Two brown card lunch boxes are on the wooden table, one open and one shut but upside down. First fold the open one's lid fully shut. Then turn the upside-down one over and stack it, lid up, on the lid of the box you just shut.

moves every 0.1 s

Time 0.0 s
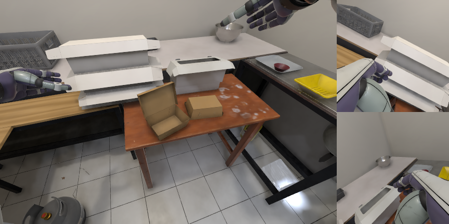C545 R544521356448559561576500564093t515490622i521603619m504605623r487605619l472601598e614541296 L419557336566549557570486430093t515510622i521397619m504395623r487394619l472399598e411597242

hold
R500503500e496509504 L500503500
R500510501e490526510 L500511500e497510499
R499520502e485540515 L500519501e495517498
R499524501e483545515 L500523501e495521498
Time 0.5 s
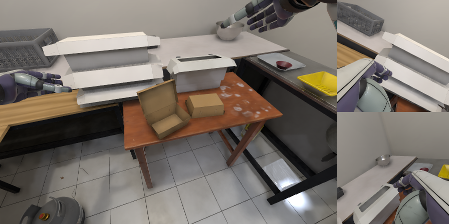C545 R544522355448560561576500565093t515490622i521603619m504605623r487605619l472601598e611546297 L420558335566549556570486430093t515510622i521397619m504395623r487394619l472399598e411596240

R500522499e481544516 L500522500e495522499
R501517498e481539517 L500517499e493520501
R501510499e488523512 L500509498e492512502
R500502499 L500501499
hold
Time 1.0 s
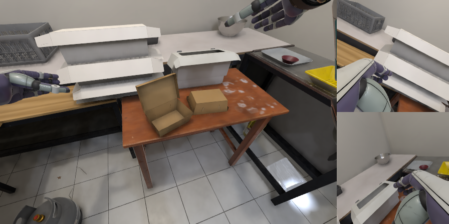C545 R545520352448559562576500564093t515490622i521603619m504605623r487605619l472601598e605554302 L421556332566549557570486430093t515510622i521397619m504395623r487394619l472399598e408596238

R500499499 L500500499
hold
hold
Rt500499500i500501500
Rt500493499i500509496m500504498r500502499
Rt499484495i500516491m500513493r500508496l499504497
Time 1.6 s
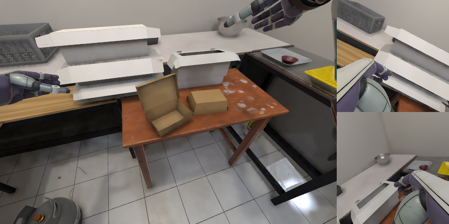C545 R545521352448559561576500564093t515486622i521609617m504607622r487607619l472602598e605554301 L421557332566549557570486430093t515510622i521397619m504395623r487394619l472399598e408596238

Rt499479488i500521485m500517488r500518489l499509494
Rt501481486i500517485m500522483r500525482l498516487
Rt499488489i500511489m500515487r500515488l498516485
Rt501495493i500505493m500509492l498513485
Rr500503496
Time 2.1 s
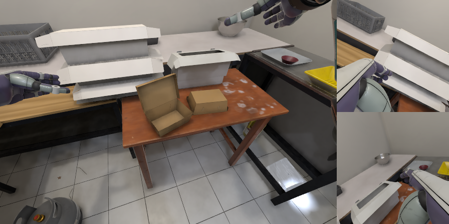C545 R545521352448559562576500564093t515463606i521630600m504632603r487629603l469622580e605554301 L421557332566549557570486430093t515510622i521397619m504395623r487394619l472399598e408596238

Rt501499498
L504499501500500502500t500497500i500503501m500503500r500503500l500502501
L512499504500501505500t500494500i500506502m500507500r500507500l500504502
L521500508501501509500t500491500i500508503m500509500r500509500l500507503
L531501512501501513500t500490500i500510502m500510500r500510500l500506503
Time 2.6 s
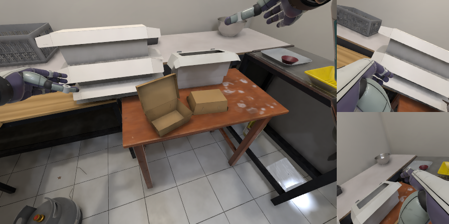C545 R545521352448559562576500564093t515463605i521630599m504632603r487632600l468624577e605554301 L427557335561556556571494429084t515502622i521404621m504403623r488403620l472404601e409596240

L537501515501502516500t500489500i500510502m500511500r500510500
L538502516502502517500t500489500i500510501m500511500r500511500l500503502
L538502515502502517500t500490500i500509501m500511500r500511500l501505502
L539502515501502516500t500492500i500508500m500505500r500504500l501507503
L539502515501502516500t500494500m500505500r500504500l501509503
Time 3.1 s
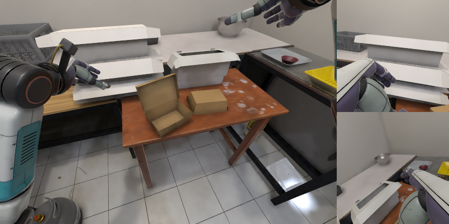C545 R545521352448559562576500564093t515463605i521630599m504632603r487632600l468624577e605554301 L447559344543571555566517427055t515487622i521418623m504417623r488416620l472412605e414593252

L539503515501502517500i500506500r500503500l500507502
L538502515501503517500t500506500i500501500m500501500r500501500l500499500
L538502515501503517500t500504500m500501500r500502500l499500500
L539502515502502516500t500499500l500502500e512484524
L540503515502502516500t500488498i500506500m500504499l500503501e506478526
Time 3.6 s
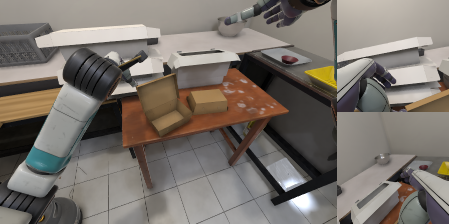C545 R545521352448559562576500564093t515463605i521630599m504632603r487632600l468624577e605554301 L468561353520581556554538425052t515487622i521421623m504420623r488419620l472417606e422587266

L538503515501502516500t502473494i499514499m500508498e511479526
L538504515501502517500t499500500i500498500m500499500l500497499e520483524
L537505516501502516500t499508502m500497501l500501500
L534509518501502514500l500501500
L526514520501502511500i500497500
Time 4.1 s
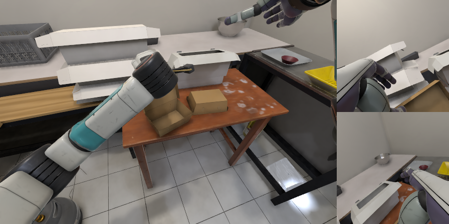C545 R545521352448559562576500564093t515463605i521630599m504632603r487632600l468624577e605554301 L487565363498583556538553424048t515484622i521420623m504421623r488420620l472418606e433578278

L513519519501501506500
L503519516501501502500
L500516512
L499510507e498500500
L499504502500500500500
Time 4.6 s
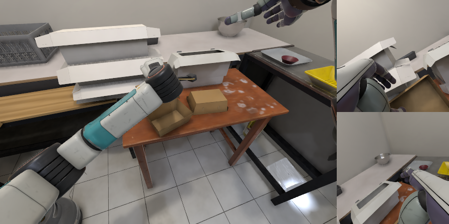C545 R545521352448559561576500564093t515463605i521630599m504632603r487632600l468624577e605554301 L488573370495582557535555424049t515484622i521420623m504420623r488420620l472418606e436578279

hold
hold
L500499500
hold
Rt500502501i500497503m500496503r500496503l501498504 L501502500
Rt500506504i500494506m500493506r500493506l502495507 L502508499
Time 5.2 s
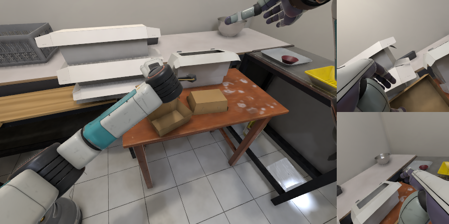C545 R545521352448559561576500564093t515464606i521628600m504630605r487630601l469622579e605554302 L488574370495582557535554424049t515484622i521420623m504420623r488420620l472418606e436578279

Rt500509507i500491509m500490509r500490509l503493509 L503514498
Rt500508507i500491508m500495504r500496504l501496505 L504515495
Rt500504503i500496503m500495504r500496504l501496504 L507513489
Rt500502503i500497503m500496503r500497503 L512508482
Rt500503503i500501500m500501500 L517506474e506508494
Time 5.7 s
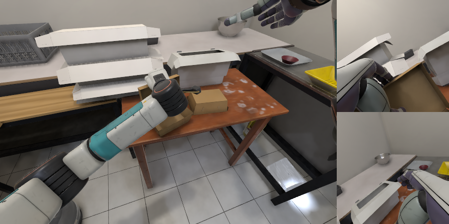C545 R545521352448560561576500565093t515473613i521619609m504621613r487622610l471615587e605554301 L493581364495582557535555424050t515484622i521419623m504420623r488420620l472418606e437583276

Rt500506504i500497502m500499500r500498501 L521505469501500501500e507509494
R501501502499499500500t500499500i500499501m500499501l500501499e504499496 L522508467502500501500e510512492
R504504508498497500500t499500500m500499500l500500501e512495490 L522512467502500501500e511514490
R507507516495494500500t500505502i500496502m500498501e520490483 L521518469502500501500e510514489
R509511524493491499500t500500499i500500499m500499501e522488480 L519525473502500501500e508515487
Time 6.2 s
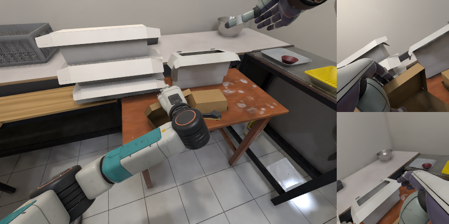C545 R547523357445563555572503569093t515478617i521616611m504620613r487620610l471615588e609552297 L505588347494580560534558426049t515484622i521420623m504420623r488420620l472418606e442589271

R511513528492490499500i500501499e515493485 L515531478502500501500e506515485
R512514529491490500500 L512536483502500501500e504515484
R512515530492489500500 L508535488502500501500e502512486
R512517530492488500500 L503529494502500501500
R512517527493489501500 L501520497
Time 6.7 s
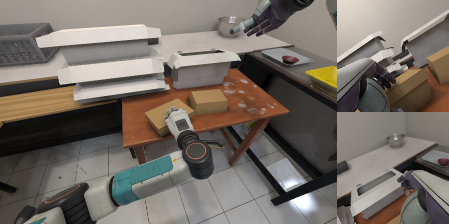C545 R553532373436570531556515581093t514475615i521618610m504619614r487620610l471615588e613551294 L509605340492577563533562429049t515484622i521420623m504420623r488420620l472418606e444596264

R514519526494489501500 L501512499
R516522526495488501500e492511505 L501503501499500499500
R517524525496488502500 L500494501498500498500
R517526522497488503500 L500483501496501495500
R517527518499488503500 L500470500494501492500e500494508
